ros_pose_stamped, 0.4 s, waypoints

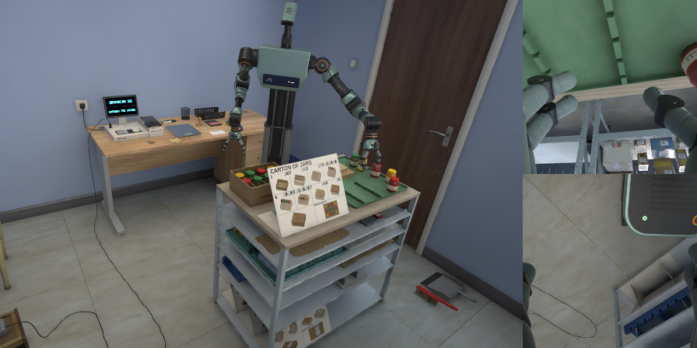R 98 -278 802, 0 1 -100, -9 100 1, 126, tips 0 -75 146, 12 74 147, -12 74 147. L 521 577 1010, 29 16 -94, -49 87 0, 57, tips 0 38 145, 12 -36 146, -12 -36 146. Base. Camera 2294 204 1751, -89 -11 -45, -17 98 9
right_pose: {position: {x: 0.0979, y: -0.2778, z: 0.8018}, orientation: {x: -0.043, y: 0.999, z: 0.004, w: 0.001}}
right_gripper: {position: 0.1261}
right_thumb: {thumb_x: 0.0000, thumb_y: -0.0749, thumb_z: 0.1456}
right_index: {index_x: 0.0115, index_y: 0.0737, index_z: 0.1467}
right_middle: {middle_x: -0.0115, middle_y: 0.0737, middle_z: 0.1467}
left_pose: {position: {x: 0.5211, y: 0.5773, z: 1.0097}, orientation: {x: -0.250, y: 0.954, z: 0.040, w: 0.164}}
left_gripper: {position: 0.0566}
left_thumb: {thumb_x: 0.0000, thumb_y: 0.0375, thumb_z: 0.1451}
left_index: {index_x: 0.0115, index_y: -0.0362, index_z: 0.1464}
left_middle: {middle_x: -0.0115, middle_y: -0.0362, middle_z: 0.1465}
base: {forward: 0.0000, left: 0.0000, turn_left: 0.000}

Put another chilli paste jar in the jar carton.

right_pose: {position: {x: 0.0979, y: -0.2777, z: 0.8018}, orientation: {x: -0.043, y: 0.999, z: 0.005, w: 0.001}}
right_index: {index_x: 0.0115, index_y: 0.0736, index_z: 0.1468}
right_middle: {middle_x: -0.0115, middle_y: 0.0736, middle_z: 0.1468}
left_pose: {position: {x: 0.4858, y: 0.7189, z: 0.9928}, orientation: {x: -0.416, y: 0.893, z: 0.072, w: 0.156}}
left_gripper: {position: 0.0569}
left_thumb: {thumb_x: 0.0000, thumb_y: 0.0378, thumb_z: 0.1451}
left_index: {index_x: 0.0115, index_y: -0.0357, index_z: 0.1465}
left_middle: {middle_x: -0.0115, middle_y: -0.0366, middle_z: 0.1465}
